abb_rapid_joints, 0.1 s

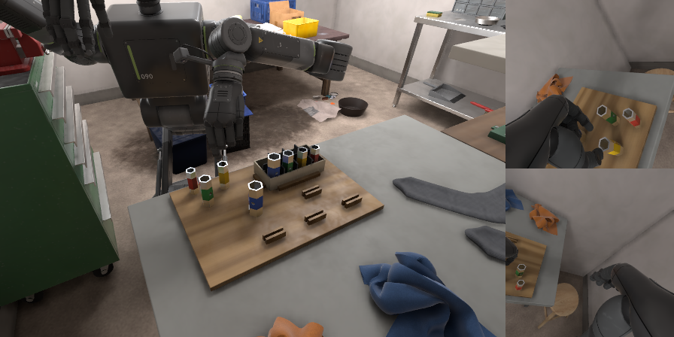R joints 143 21 -84 99 -84 97 -102, 437 -15 337, 0 0 -100, 100 0 0, 96, tips 15 -12 123, 21 106 124, 4 106 125, -13 107 122, -28 104 102. L joints 94 55 -67 122 66 -85 53, 494 190 123, 0 0 -100, -98 20 0, 16, tips 15 -25 124, 15 -69 126, 6 -43 74, -10 -40 66, -22 -40 59. Torso joints 172. Camera 1013 225 467, -79 5 -61, 8 100 -2
T_ROB_R: MoveAbsJ [143.0,20.9,-84.1,98.8,-83.5,97.0,-101.5], vmax, fine, tool0;
T_ROB_R: g_MoveTo 96.0;
T_ROB_R: Set_thumb [14.9,-12.0,123.1];
T_ROB_R: Set_index [21.1,105.6,124.2];
T_ROB_R: Set_middle [3.9,106.3,125.3];
T_ROB_R: Set_ring [-12.6,106.7,121.6];
T_ROB_R: Set_little [-28.2,104.3,102.2];
T_ROB_L: MoveAbsJ [94.4,55.4,-67.1,122.4,66.5,-84.9,52.7], vmax, fine, tool0;
T_ROB_L: g_MoveTo 16.5;
T_ROB_L: Set_thumb [14.9,-24.7,124.2];
T_ROB_L: Set_index [14.8,-69.0,125.7];
T_ROB_L: Set_middle [6.4,-43.4,73.6];
T_ROB_L: Set_ring [-9.8,-40.4,66.1];
T_ROB_L: Set_little [-21.6,-39.6,59.0];
Set_torso [171.6];

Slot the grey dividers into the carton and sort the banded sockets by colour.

T_ROB_L: MoveAbsJ [94.0,48.2,-67.6,118.9,67.1,-82.5,47.2], vmax, fine, tool0;
T_ROB_L: g_MoveTo 16.6;
T_ROB_L: Set_thumb [14.9,-24.4,124.3];
T_ROB_L: Set_index [14.7,-68.7,125.6];
T_ROB_L: Set_middle [6.3,-43.6,73.9];
T_ROB_L: Set_ring [-9.8,-40.6,65.9];
T_ROB_L: Set_little [-21.0,-39.7,59.4];
